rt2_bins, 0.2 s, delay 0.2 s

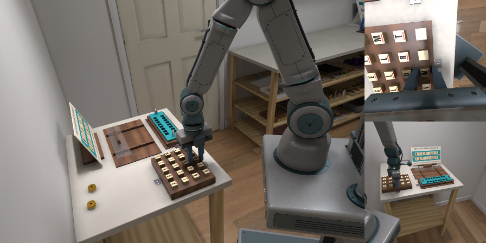R 397 22 43, 0 0 -100, -80 -60 0, 28. Base. Camera 243 714 615, 23 -83 -51, -97 -22 -8

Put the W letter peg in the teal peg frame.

0 128 128 129 128 128 128 254 128 128 128
